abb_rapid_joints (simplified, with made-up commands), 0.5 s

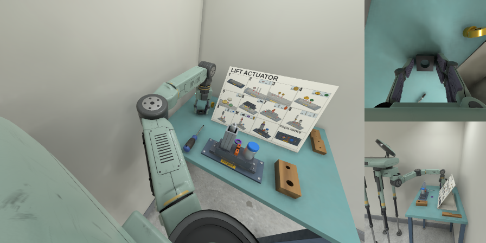R joints -60 101 90 68 80 94 -43, 793 270 23, 0 0 -100, 56 -83 0, 54. Torso joints 599. Base. Camera 226 45 484, 62 40 -68, 54 -84 0
MoveAbsJ [-59.8,101.1,90.1,67.8,79.7,94.4,-42.5], v10, fine, tool0;
g_MoveTo 54.4;
Set_torso [599.0];
Set_base [0.0,0.0,0.0];

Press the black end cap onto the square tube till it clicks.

MoveAbsJ [-60.1,101.2,90.1,68.1,79.7,94.3,-42.6], v10, fine, tool0;
g_MoveTo 3.4;
Set_base [-0.2,-0.2,0.0];
